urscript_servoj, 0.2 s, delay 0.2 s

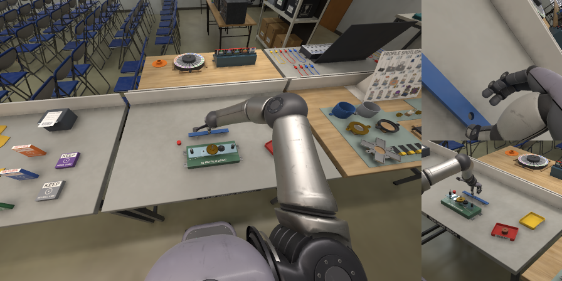R joints 106 15 35 80 67 30 -92, 616 -67 850, 0 0 -100, 100 1 0, 37, tips 13 15 104, 20 64 106, 5 64 105, -8 34 55. Torso joints 788. Base. Head -8 55. Camera 123 -11 1450, 57 -8 -82, -14 -99 0
servoj([1.8578, 0.2671, 0.6130, 1.4018, 1.1688, 0.5207, -1.5994])
rq_move(139)
set_thumb([0.013, 0.015, 0.104])
set_index([0.020, 0.064, 0.106])
set_middle([0.005, 0.064, 0.105])
set_ring([-0.008, 0.034, 0.055])
set_torso([0.788])
set_base([0.000, 0.000, 0.0000])
set_head([-0.1380, 0.9596])

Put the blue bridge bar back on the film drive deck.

servoj([1.7925, 0.2501, 0.6072, 1.3567, 1.1057, 0.5037, -1.5469])
set_ring([-0.008, 0.034, 0.056])
set_head([-0.1366, 0.9576])
